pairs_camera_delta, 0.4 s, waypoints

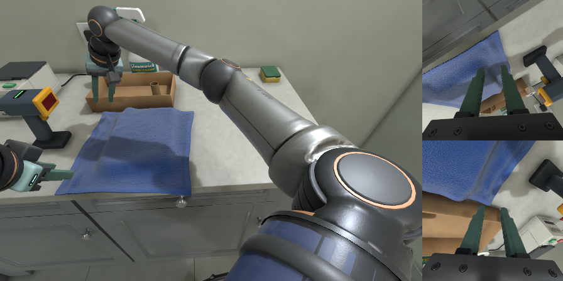R -324 -129 596, -42 54 73, -83 10 -55, 28. L -314 63 406, -16 17 97, -92 -39 -8, 28. Camera 1321, 0 -71 -71

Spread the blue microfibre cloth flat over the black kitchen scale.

R: position x=+47 y=-19 z=-82 rotation rx=+0.0 ry=+0.0 rz=+0.0 | L: position x=+19 y=-9 z=-93 rotation rx=-0.1 ry=+0.0 rz=+0.0
